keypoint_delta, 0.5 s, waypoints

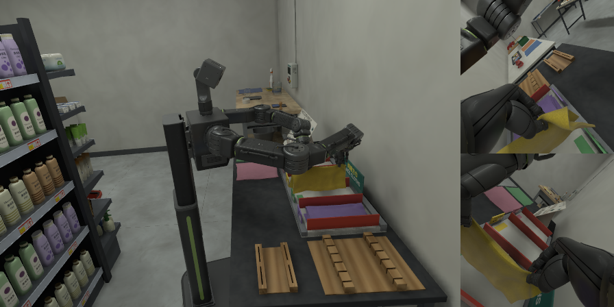R 441 573 1209, 0 100 3, 2 -3 100, 1, tips 13 26 104, 17 39 104, 3 39 105, -10 38 102, -24 40 92. L 276 579 1196, 0 100 0, 1 0 100, 0, tips 13 -26 104, 18 -40 105, 4 -38 105, -10 -38 102, -24 -40 92. Base. Camera 782, -4 37 93, 100 10 0

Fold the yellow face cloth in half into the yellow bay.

R500500500499499504499499495t504532485i498484490m502492496r500500500l500500500 L499500500501499495501499504t504467484i497519490m501509495r500499500l500500500 B563575500
